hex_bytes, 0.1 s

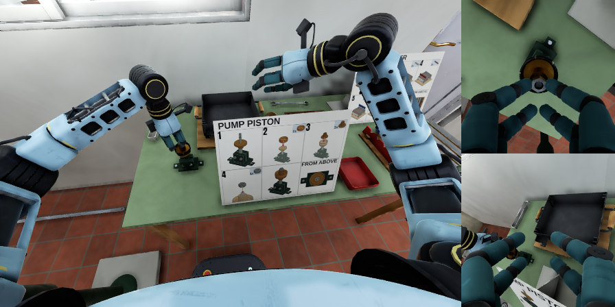R 87 232 420, -63 58 51, 77 44 46, 30, tips 19 -23 131, 19 23 131, -19 23 131, -19 -23 131. L -192 425 359, 0 100 0, 62 0 -79, 13, tips 19 15 130, 19 -14 130, -19 -9 129, -19 9 129. Base. Camera 1374, 0 80 60, 100 0 0

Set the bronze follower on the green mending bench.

800800800800800800B998008008008008008008008008008008008007FE813803801800720FFF800800800800800800800800800800800800800800800
